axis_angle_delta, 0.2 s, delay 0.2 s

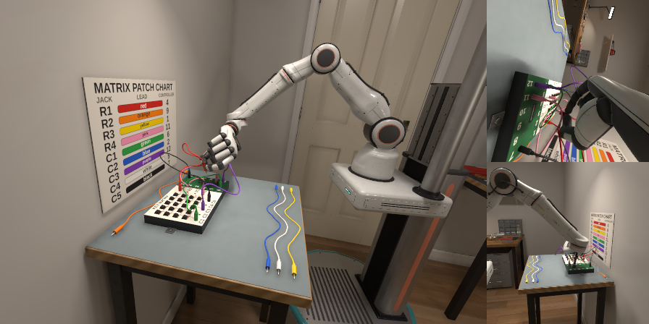R 733 116 111, 72 50 -49, -55 83 4, 0, tips 25 52 154, 28 77 156, 9 65 86, -15 62 78, -32 61 70. Base. Camera 587 861 413, 0 -94 -34, -100 -3 9

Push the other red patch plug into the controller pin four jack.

position: 0.0 -0.1 -4.0; rotation: -0.61 0.44 -0.66 0.2; gripper: 0.1; thumb: 0.2 1.1 -0.5; index: 0.1 -1.1 -0.6; middle: 0.0 -0.1 0.1; ring: 0.0 -0.1 0.1; little: 0.1 -0.1 0.1
base: 0.0 0.0 0.0
